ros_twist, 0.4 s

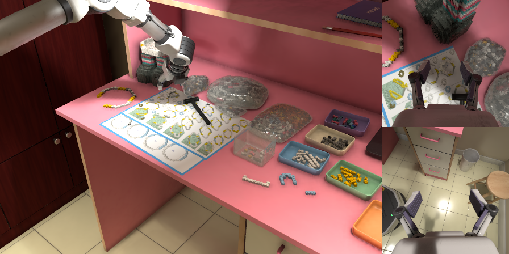R 624 -327 128, 43 62 -66, 87 -49 11, 96. L 509 744 48, -17 60 -78, 96 28 0, 66. Camera 495 -443 673, 5 82 -56, 100 -9 -4

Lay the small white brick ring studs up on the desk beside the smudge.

right_twist: {linear: {x: 0.000, y: 0.000, z: 0.000}, angular: {x: 0.00, y: 0.00, z: 0.00}}
right_gripper: {position: 0.096}
left_twist: {linear: {x: -0.001, y: 0.016, z: -0.021}, angular: {x: 0.01, y: -0.01, z: 0.02}}
left_gripper: {position: 0.046}
